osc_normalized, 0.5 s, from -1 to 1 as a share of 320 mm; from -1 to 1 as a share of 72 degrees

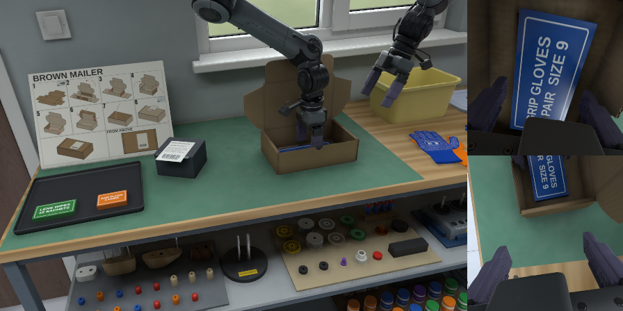R 307 -192 977, -3 43 -90, 100 8 0, 94. L 312 5 844, 3 1 -100, -100 -9 -3, 94. Base. Camera -637 348 1376, 87 -10 -49, -15 -99 -6

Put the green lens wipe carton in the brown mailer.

[0.000, 0.000, 0.000, 0.000, 0.000, 0.000, -1.00, -0.027, 0.259, 0.229, 0.002, 0.003, 0.003, -0.53, 0.000, 0.000, 0.000]
